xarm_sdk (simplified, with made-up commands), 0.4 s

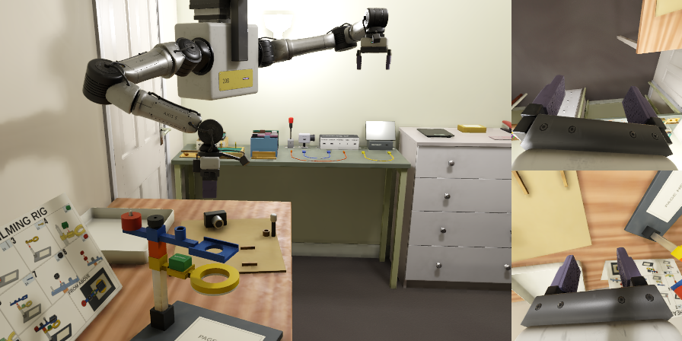R 355 -465 268, 7 -15 -99, 67 -72 16, 61. L 522 280 592, 4 -7 -100, -97 -25 -2, 94. Base. Camera 1199 -1383 691, -57 77 -28, 81 59 0
right.set_servo_cartesian([355.1, -464.5, 268.0, 170.7, 2.7, 42.3])
right.set_gripper_position(549)
left.set_servo_cartesian([522.4, 279.9, 591.6, -178.6, -4.3, -75.5])
left.set_gripper_position(850)
base.move(0.0, 0.0, 0.0)

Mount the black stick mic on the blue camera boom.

right.set_servo_cartesian([348.8, -365.3, 236.1, 171.3, -5.4, 31.3])
base.move(0.0, -0.1, 0.0)
